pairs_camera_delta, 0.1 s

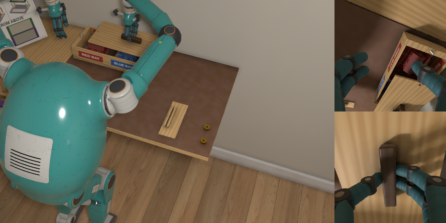R -171 -353 1883, -4 66 75, 32 -70 63, 14, tips 0 -18 145, 12 13 146, -12 13 146. L -465 -369 1800, 13 65 75, 2 -75 66, 65, tips 0 41 146, 12 -41 147, -12 -40 147. Base. Camera 1349, 4 -66 -75

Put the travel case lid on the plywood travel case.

R: position x=-51 y=-14 z=+9 rotation rx=+0.1 ry=+0.3 rz=+0.3 grip=-14 thumb thumb_x=+0 thumb_y=+27 thumb_z=-14 index index_x=+0 index_y=-21 index_z=-10 middle middle_x=+0 middle_y=-22 middle_z=-10 | L: position x=+0 y=+0 z=+0 rotation rx=+0.0 ry=+0.1 rz=-0.1 grip=+1 thumb thumb_x=+0 thumb_y=+0 thumb_z=+0 index index_x=+0 index_y=+0 index_z=+0 middle middle_x=+0 middle_y=-1 middle_z=+0 | base forward=+0 left=+0 turn_left=+0.0
